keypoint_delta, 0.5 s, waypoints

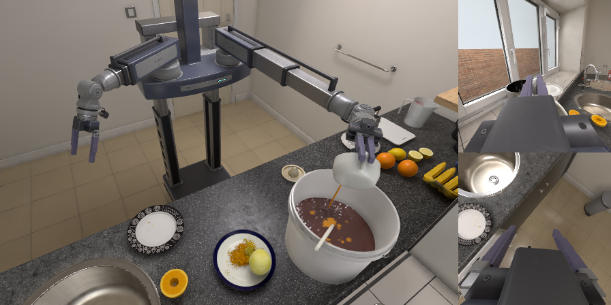R -522 636 691, -22 86 -46, -90 0 43, 80. L 329 400 442, -35 -13 -93, -93 -1 36, 9. Camera 870, 1 66 75, 100 -2 0

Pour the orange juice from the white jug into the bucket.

R500500500 L508476520511452507495452513
